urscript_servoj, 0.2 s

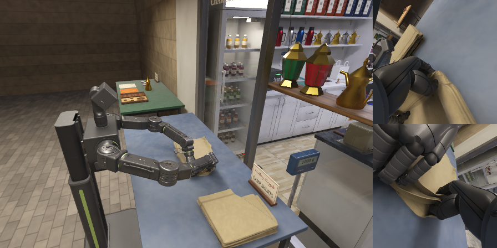R joints 83 40 -96 66 125 -46 -77, 642 -181 15, 27 4 -96, 15 98 8, 1, tips 15 39 100, 19 52 103, 3 53 103, -10 53 103, -23 54 92. L joints 82 -2 -93 62 99 -51 -36, 520 -171 13, 9 4 -100, 5 100 4, 0, tips 12 -42 98, 17 -53 104, 3 -55 104, -10 -54 102, -23 -56 92. Torso joints 615. Base. Camera 158 -1094 835, 30 85 -43, 94 -34 0
servoj([1.4513, 0.6961, -1.6790, 1.1522, 2.1770, -0.8107, -1.3389]) # right
rq_move(252) # right
set_thumb([0.015, 0.039, 0.100]) # right
set_index([0.019, 0.052, 0.103]) # right
set_middle([0.003, 0.053, 0.103]) # right
set_ring([-0.010, 0.053, 0.103]) # right
set_little([-0.023, 0.054, 0.092]) # right
servoj([1.4283, -0.0380, -1.6288, 1.0887, 1.7339, -0.8962, -0.6209]) # left
rq_move(255) # left
set_thumb([0.012, -0.042, 0.098]) # left
set_index([0.017, -0.053, 0.104]) # left
set_middle([0.003, -0.055, 0.104]) # left
set_ring([-0.010, -0.054, 0.102]) # left
set_little([-0.023, -0.056, 0.092]) # left
set_torso([0.615])
set_base([0.000, 0.000, 0.0000])

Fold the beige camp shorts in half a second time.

servoj([1.4494, 0.6862, -1.6842, 1.1451, 2.1701, -0.8085, -1.3343]) # right
rq_move(255) # right
set_thumb([0.018, 0.065, 0.083]) # right
set_index([0.017, 0.033, 0.095]) # right
set_middle([0.003, 0.044, 0.100]) # right
set_ring([-0.010, 0.050, 0.103]) # right
set_little([-0.023, 0.052, 0.092]) # right
servoj([1.4246, -0.0308, -1.6273, 1.0897, 1.7359, -0.8978, -0.6276]) # left
set_thumb([0.018, -0.063, 0.084]) # left
set_index([0.016, -0.035, 0.097]) # left
set_middle([0.004, -0.046, 0.101]) # left
set_ring([-0.010, -0.052, 0.102]) # left
set_little([-0.023, -0.053, 0.092]) # left
set_base([0.000, 0.000, -0.0002])
